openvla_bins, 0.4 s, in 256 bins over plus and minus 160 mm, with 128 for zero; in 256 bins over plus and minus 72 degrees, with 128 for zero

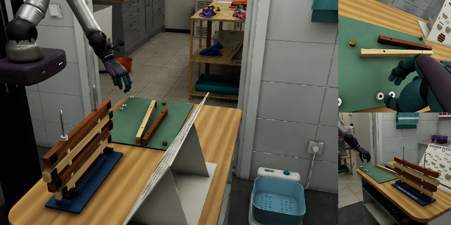R -203 -110 1565, 9 86 51, 69 32 -65, 27, tips 15 26 124, 24 68 125, 7 68 126, -10 40 66, -21 40 59. Base. Camera 689, 0 -90 -44

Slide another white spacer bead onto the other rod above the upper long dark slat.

142 127 189 128 127 129 70 128 128 128 128 128 128 128 128 128 128 128 128 128 128 128 128 128 128
